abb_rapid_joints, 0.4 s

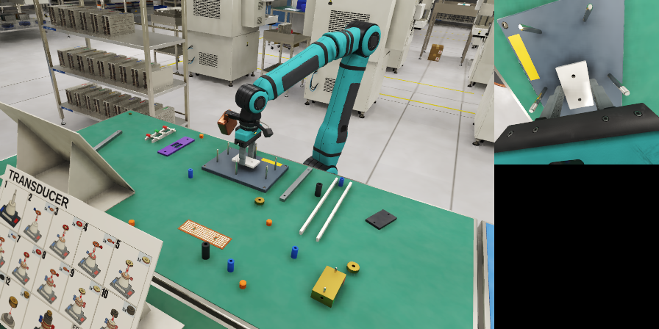R joints 43 -15 126 -1 68 67, 369 -292 848, 0 -2 -100, 94 -35 0, 49. Camera 1453 -149 1460, -86 -11 -50, -16 99 6
MoveAbsJ [43.1,-14.7,125.7,-0.8,68.4,67.5], vmax, fine, tool0;
g_MoveTo 49.3;

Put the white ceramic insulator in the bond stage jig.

MoveAbsJ [43.1,-14.4,126.9,-0.8,67.0,67.5], vmax, fine, tool0;
g_MoveTo 39.5;
